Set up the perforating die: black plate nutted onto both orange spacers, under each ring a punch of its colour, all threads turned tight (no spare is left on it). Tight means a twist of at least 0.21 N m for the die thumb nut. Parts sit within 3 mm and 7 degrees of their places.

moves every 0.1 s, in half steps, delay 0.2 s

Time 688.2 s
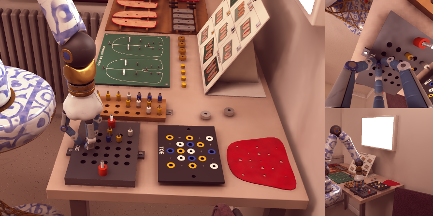C535 R457659443500600500600500495013t500485646i512507647m487507646e415531468

R500474591500512500500
R499486605500512502500
R500496609500512502500
R500506607502512500500t500499500
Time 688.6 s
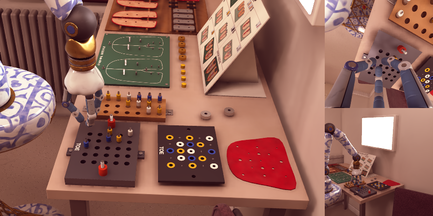C535 R457649455501600500599499489015t500484646i514508647m487508646e403528471

R500516593502512500500
R499526573502510500500
R499538540
R500544514502502500500
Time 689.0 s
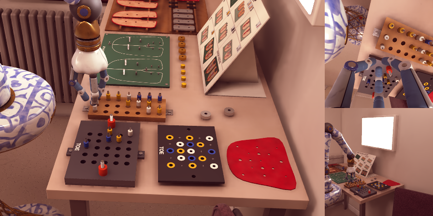C535 R457650477500600499598500480016t500484646i514508647m486508647e402527475

R502540502
R500528498
R500518498
R500510500
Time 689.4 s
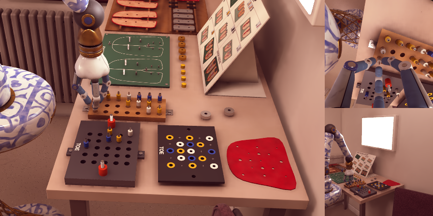C535 R458659483500600499597500478017t500484646i514508647m486508647e410530479

hold
hold
R498500500
hold
